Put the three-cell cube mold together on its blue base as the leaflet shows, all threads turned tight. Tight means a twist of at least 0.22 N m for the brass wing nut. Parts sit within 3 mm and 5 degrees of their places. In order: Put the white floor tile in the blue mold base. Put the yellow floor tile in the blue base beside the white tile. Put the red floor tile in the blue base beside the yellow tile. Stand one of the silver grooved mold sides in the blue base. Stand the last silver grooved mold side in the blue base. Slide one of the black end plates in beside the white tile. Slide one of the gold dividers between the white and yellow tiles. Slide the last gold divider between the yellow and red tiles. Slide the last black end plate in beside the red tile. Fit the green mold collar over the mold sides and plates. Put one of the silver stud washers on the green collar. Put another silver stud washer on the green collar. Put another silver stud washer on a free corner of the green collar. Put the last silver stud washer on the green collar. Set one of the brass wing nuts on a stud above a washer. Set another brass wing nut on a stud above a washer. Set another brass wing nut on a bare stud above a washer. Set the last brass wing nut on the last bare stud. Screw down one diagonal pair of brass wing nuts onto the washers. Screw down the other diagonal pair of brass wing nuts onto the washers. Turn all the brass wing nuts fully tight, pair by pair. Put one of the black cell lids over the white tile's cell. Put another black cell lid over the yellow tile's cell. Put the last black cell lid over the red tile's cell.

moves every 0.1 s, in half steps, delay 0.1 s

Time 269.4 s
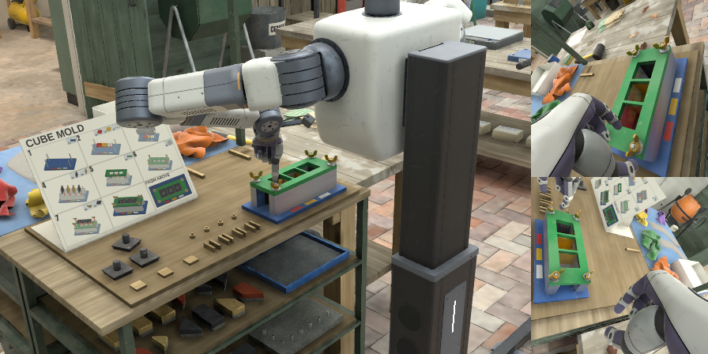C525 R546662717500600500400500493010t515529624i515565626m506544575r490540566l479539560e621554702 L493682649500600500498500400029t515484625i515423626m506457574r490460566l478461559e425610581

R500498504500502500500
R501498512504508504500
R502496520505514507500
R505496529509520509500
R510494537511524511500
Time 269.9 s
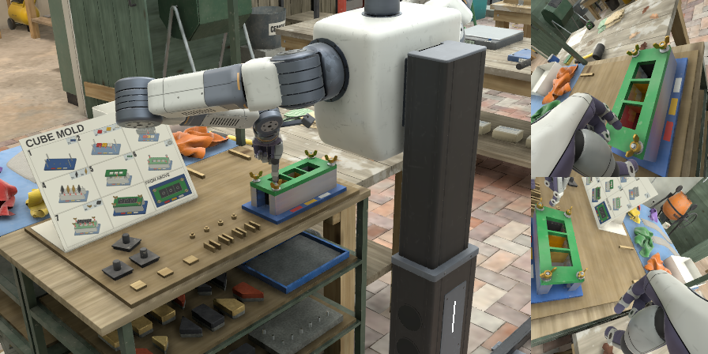C525 R546662719497600503400497500010t515529624i515565626m506544575r490540566l479539560e623555702 L493682649500600500498500400029t515484625i515423626m506457574r490460566l478461559e425610581

R517498544513530511500
R525500549515536510500
R537506550515542508500e544524485
R549512550514548504500e550534483
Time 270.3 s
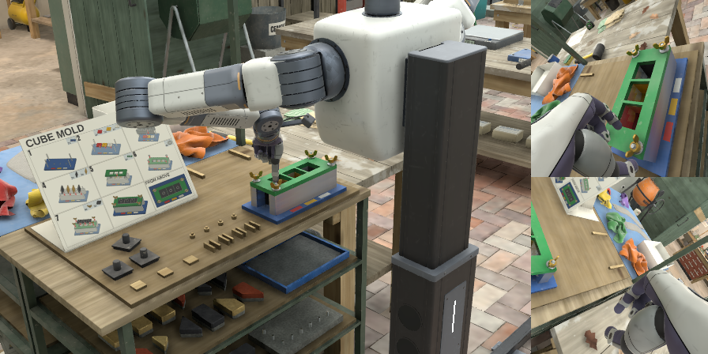C525 R549661729491599513403489521010t515529624i515565626m506544575r490540566l479539560e630558699 L493682649500600500498500400029t515484625i515423626m506457574r490460566l478461559e425610581

R562524543510550497500e554542482
R573536530503552488500e550548483
R579548513496552481500e550556483
R575552496488552479500e546566485 L500500500
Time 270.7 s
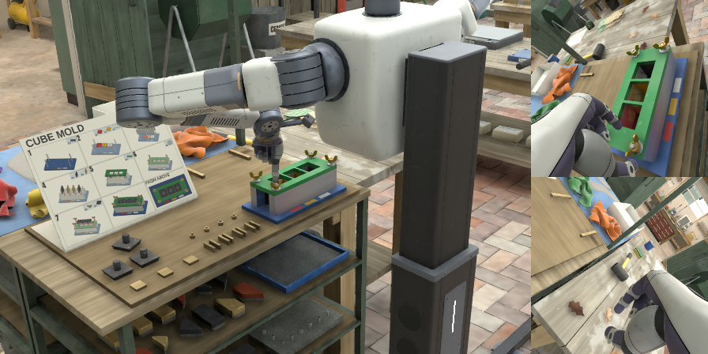C525 R563667737501598520416490553010t515529624i515565626m506544575r490540566l479539560e640566696 L493682649500600500498500400029t515484625i515423626m506457574r490460566l478461559e425610581

R550544483479550486500e542576487
R519534472471546491500e531584493
R492526459464538494500e522590498
R473522439454528495500e509594505
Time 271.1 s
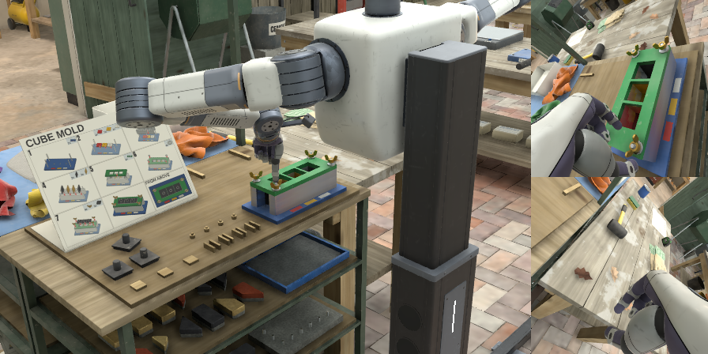C525 R572675732514599501437508578010t515529624i515565626m506544575r490540566l479539560e649580693 L493682649500600500498500400029t515484625i515423626m506457574r490460566l478461559e425610581

R455514419448514496500
R440506405444494496500
R433498414456466499500e469580523
R432494440471442507500e463564524
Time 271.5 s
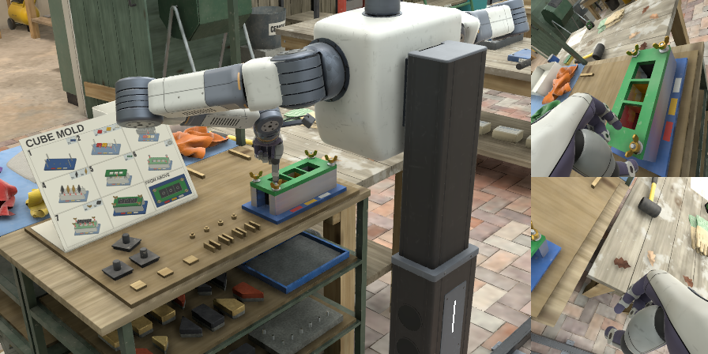C525 R562677715516593467441536572010t515529624i515565626m506544575r490540566l479539560e648599695 L493682649500600500498500400029t515484625i515423626m506457574r490460566l478461559e425610581

R435492465487432513500e465542524
R438494475494430517500e461536524
R438490479500430520500e461530524
R436486481502432522500e459526524
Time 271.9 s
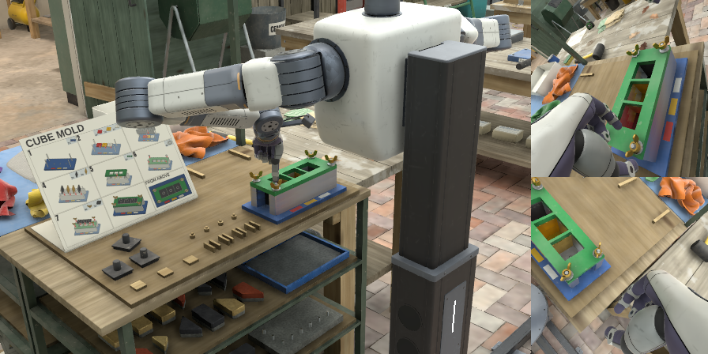C525 R550676707524592468413535534010t515529624i515565626m506544575r490540566l479539560e641609700 L493682649500600500498500400029t515484625i515423626m506457574r490460566l478461559e425610581

R438484481504434523500e457520523
R437482483505436525500e457516523
R441482483507440525500e459512522
R445480486508444523500e459506522
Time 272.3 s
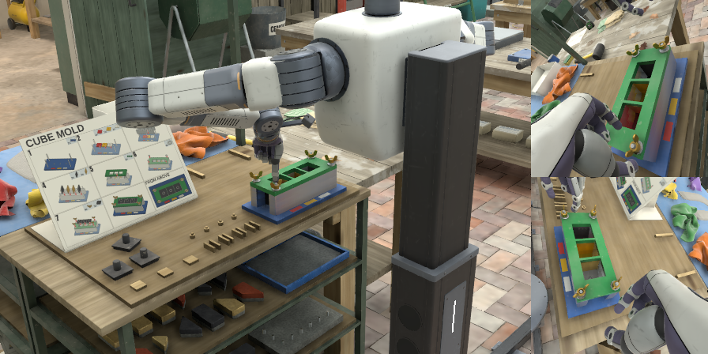C525 R537673704521596481402520492010t515529624i515565626m506544575r490540566l479539560e632614705 L493682649500600500498500400029t515484625i515423626m506457574r490460566l478461559e425610581

R449478486510448521500e462502520
R455480487508454521500e462500518
R459482487508458519500e468500515
R463482490508464517500e468496515
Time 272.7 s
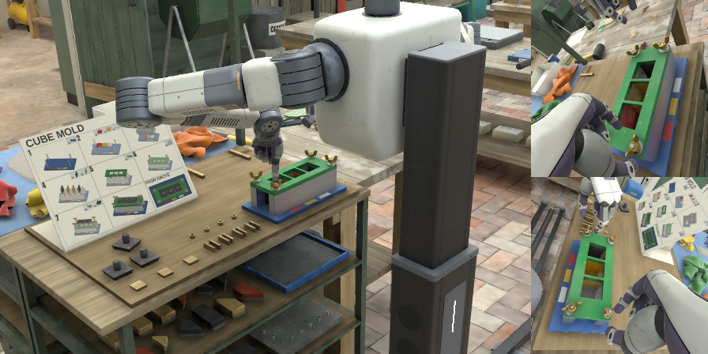C525 R527669702511599493409507460010t515529624i515565626m506544575r490540566l479539560e624615709 L493682649500600500498500400029t515484625i515423626m506457574r490460566l478461559e425610581

R469484493506470515500e475496511
R475486493505476513500e479496510
R480490496505482511500e483498506
R486492496503488506500e487498505
